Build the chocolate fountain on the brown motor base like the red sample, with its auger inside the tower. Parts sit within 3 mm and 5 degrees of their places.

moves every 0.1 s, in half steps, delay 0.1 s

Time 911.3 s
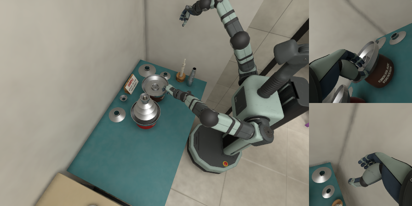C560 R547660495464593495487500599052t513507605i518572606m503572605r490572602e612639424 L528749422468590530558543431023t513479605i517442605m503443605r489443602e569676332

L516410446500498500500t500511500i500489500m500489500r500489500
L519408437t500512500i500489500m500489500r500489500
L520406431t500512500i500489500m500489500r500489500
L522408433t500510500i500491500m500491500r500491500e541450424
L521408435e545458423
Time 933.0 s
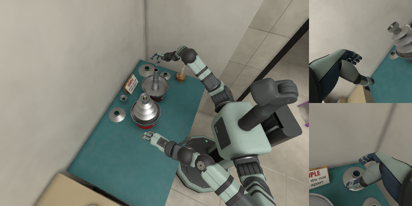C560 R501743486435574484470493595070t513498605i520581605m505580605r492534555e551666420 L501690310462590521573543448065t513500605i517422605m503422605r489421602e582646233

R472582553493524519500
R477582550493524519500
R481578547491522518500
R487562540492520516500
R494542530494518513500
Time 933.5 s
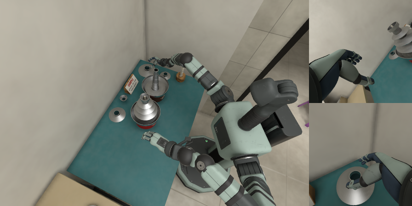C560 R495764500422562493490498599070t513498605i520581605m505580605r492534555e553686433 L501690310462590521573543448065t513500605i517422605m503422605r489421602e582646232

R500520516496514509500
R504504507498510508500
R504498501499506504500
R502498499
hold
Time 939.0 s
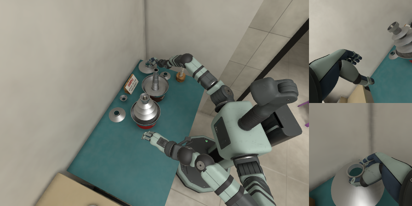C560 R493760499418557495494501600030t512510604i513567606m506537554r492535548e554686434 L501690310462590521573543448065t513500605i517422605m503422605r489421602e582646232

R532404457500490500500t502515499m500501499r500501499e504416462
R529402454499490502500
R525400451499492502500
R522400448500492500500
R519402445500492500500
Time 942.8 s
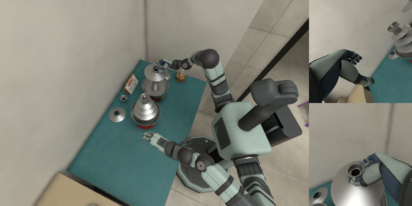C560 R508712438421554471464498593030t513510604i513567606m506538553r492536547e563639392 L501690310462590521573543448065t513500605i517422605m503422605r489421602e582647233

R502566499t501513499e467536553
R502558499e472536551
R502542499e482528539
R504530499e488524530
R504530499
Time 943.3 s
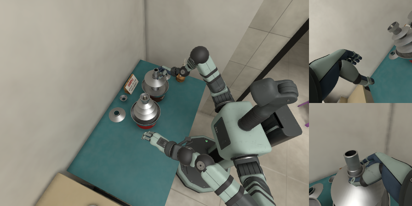C560 R508727439422555471464497593031t513509605i512567605m506538553r492536547e558645402 L501690310462590521573543448065t513500605i517422605m503422605r489421602e582646233

R502536499
R502544499
R502540499
R502528501
R502514499t500513498i502487498
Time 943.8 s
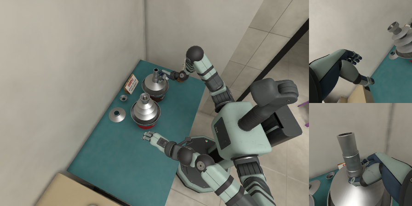C560 R508737439422555471464497593031t513509605i512567605m506538553r492536547e555653412 L501690310462590521573543448065t513500605i517422605m503422605r489421602e582646233

hold
hold
hold
hold
hold
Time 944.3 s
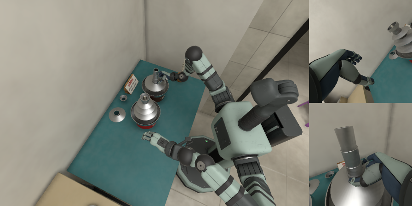C560 R508739439422555471464497593031t513509604i513566605m506538553r492536547e555655413 L501690310462590521573543448065t513500605i517422605m503422605r489421602e582646233

hold
R503498497t499513499i501488498
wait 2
Rt500514499i501487498
Rt500515499i501486498
R502500499t500507499i500493499
Rt500499500i501500500
Ri500501500
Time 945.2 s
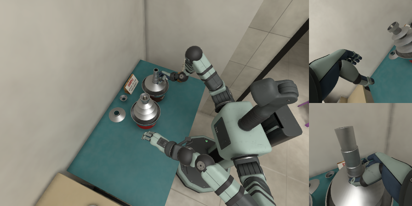C560 R508739438422555471464497593031t513509605i513567605m506538553r492536547e555654413 L501690310462590521573543448065t513500605i517422605m503422605r489421602e582646233

hold
Rt500499500i500501500
Rt500499500
Rt499495500i500505500
Rt500493500i500508500m500499504r500499504
Rt500495500i500507500m500500505r500497505
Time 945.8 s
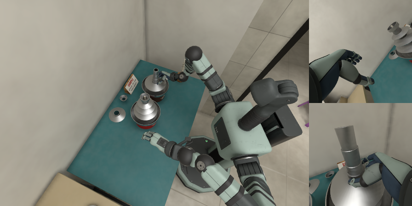C560 R508739438422555471464497593037t513505604i513571605m506538553r492536547e555655414 L501690310462590521573543448065t513500605i517422605m503422605r489421602e582646233

Rt500498500m500500505r500498506
Rm500500505r500499505
Rm500499504r500500504
R510492501m500499504
R525480507
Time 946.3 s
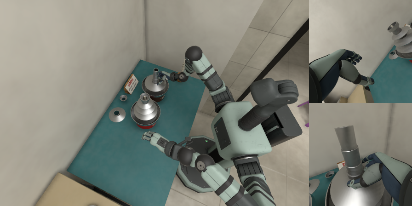C560 R508739438422555471464497593043t512502604i513577605m506537560r492534555e555655414 L501690310462590521573543448065t513500605i517422605m503422605r489421602e582646233

R538470512
R543466516501500498500
R537456510502498494500t500503500i499496500
R523438500504498486500t500504500i499495500
R508416492506496479500t500504500i500495500e490442357
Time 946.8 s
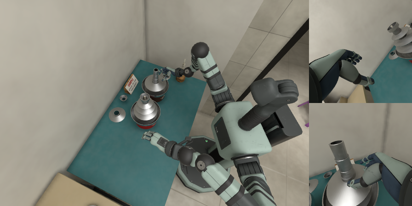C560 R517728441425559471463498593039t512504604i512574605m506536562r492534555e561645408 L501690310462590521573543448065t513500605i517422605m503422605r489421602e582646233

R496398491507496475500t500504500i500496500e494454335
R486388492507496473500t500504500e503470346
R476388496507496473500t500501500i500497500e510484376
R467394500507496475500t501509500i501490500m500500499r500500499e509496409
R456396501507496475500t500501500i500499500m499500500r500500501
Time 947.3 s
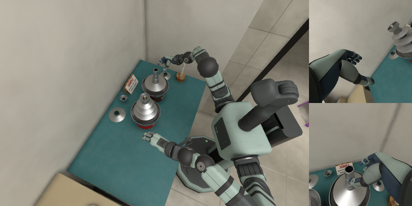C560 R514703440440575472459501591033t512508604i512569605m506536562r492534555e562638377 L501690309462590521573543448065t513500605i517422605m503422605r489421602e582646233

R446398500509496475500i500502500
R439404496508498477500m500500501r500500501
R432410490509500480500
R427416485508502484500
R427424470510502486500
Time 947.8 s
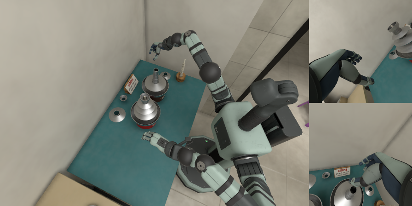C560 R496676438459589478459503591032t512509604i513570605m505536563r492534556e563638370 L501690310462590521573543448065t513500605i517422605m503422605r489421602e582647233

R430432453509504488500
R439440434508504492500
R455450426507504496500
R472462433505502495500
R485472448503502497500
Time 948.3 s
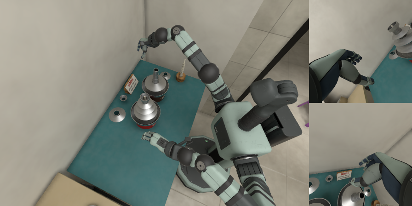C560 R482663424465593486462500593032t512509604i513570605m505536563r492534556e562639369 L501690310462590521573543448065t513500605i517422605m503422605r489421602e582646233

R494482469
hold
R502498499
hold
hold
hold
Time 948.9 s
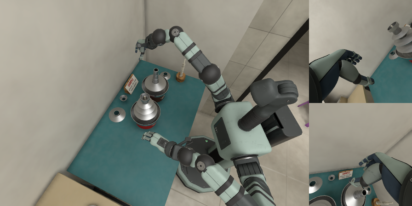C560 R481660419466593486463500593032t512509604i513570605m505536563r492534556e563639368 L501690309462590521573543448065t513500605i517422605m503422605r489421602e583646233

hold
hold
R504500501
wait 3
B501500497
B504499487
B507498472
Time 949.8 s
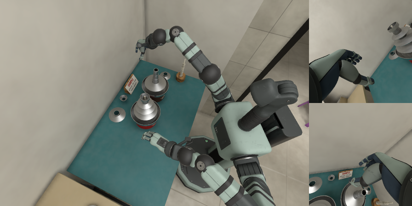C560 R481660420466593487463500593032t512509604i513570605m505536563r492534556e563639368 L501690310462590521573543447065t513500605i517422605m503422605r489421602e582646233

B511496457
R498502506 B514495445
B517495436
B518494429
B519493426
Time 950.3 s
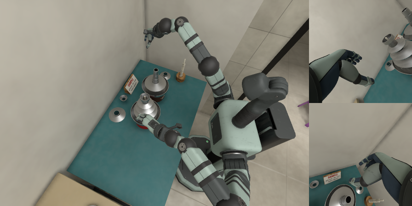C560 R493661447464593493481500598032t512509604i513570605m505536563r492534556e564639379 L492690336467590528562543434065t513500605i517422605m503422605r489421602e561647243

B519493426
B518494430
B516495436
B514495444
B511496456
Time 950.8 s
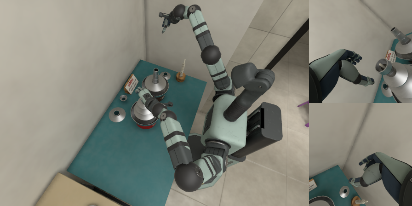C560 R521661481464593503509500600032t512509604i513570605m505536563r492534556e571638398 L489690375475590536542543420065t513500605i517422605m503422605r489421602e527646269

B508498470
B504499485
hold
hold
hold
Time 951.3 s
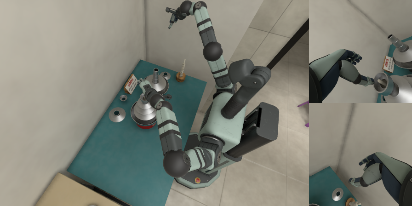C560 R528660487464593505514500599032t512509604i513570605m505536563r492534556e573638402 L490690382477590537537543418065t513500605i517422605m503422605r489421602e522646275

hold
hold
hold
Lt500502500i499497500m500506499r500502500
Lt500505500i498494500m500526489r500520496
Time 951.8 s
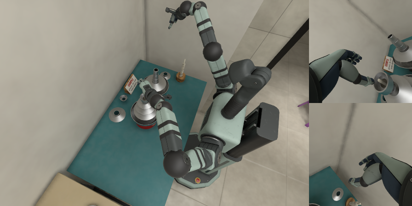C560 R527661487464593505514500599032t512509604i513570605m505536563r492534556e573639402 L490690383477590537537543418066t513500605i517421605m503423605r489422602e522646275

Lt500508499i496491499m501537474r501540479
L502498499t500509499i496492499m502533462r502540462
Lm502518468r503525461
hold
Lm500501493
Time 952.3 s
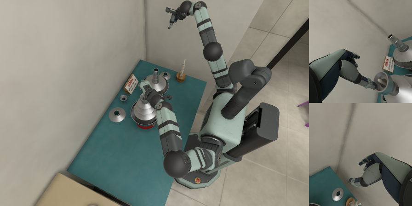C560 R527660487464593505514500599032t512509604i513570605m505536563r492534556e573639402 L490690382477590537537543418060t513510603i513412604m505463567r492466564e522646275

Lr500500495
Lr500500496
hold
Lt500497501i500501500
L494506490501498498500t500491501i500504501
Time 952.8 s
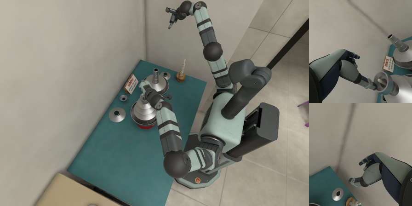C560 R527660487464593505514500599032t512509604i513570605m505536563r492534556e573639402 L490690382477590537537543418060t513510603i513413604m505463563r492467556e522646275

L483516477503496495500t500491501i500505501
L465534462507490487500t500493501i500504500
L447550451511486480500t500496500i500501499
L436560454513482474500t500498500i500499499
L432568461514480471500i500497498
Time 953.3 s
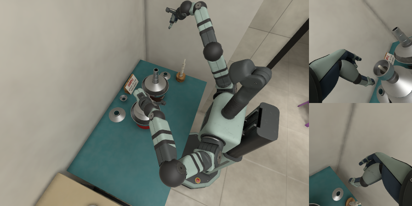C560 R527660487464593505514500599032t512509604i513570605m505536563r492534556e573639402 L479700373486590542551543426044t513500605i513423607m505463563r492467555e517656267

L432576476514480471500i500496498
L433580488515478473500i500496498
L434584499515478473500t500494501i500498500m500500499
L437588504516478471500t500480500i500512501m500500497r500500498
L437592510515478473500t500501500i500495498m501500500r500499500
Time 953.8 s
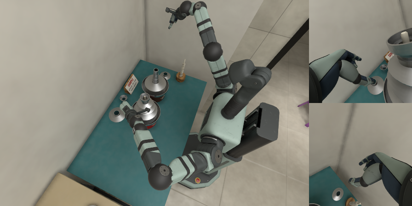C560 R527660487464593505514500599032t512509604i513570605m505536563r492534556e573639402 L462722371501585553575535443038t513494605i513424607m505463562r492467555e507669269

L440594515517478475500i500495498m500500501e456570540
L443594520517480475500i500493497r500500501
L444596523517478474500i500499499
L450594526515480475500
L452596527515478475500
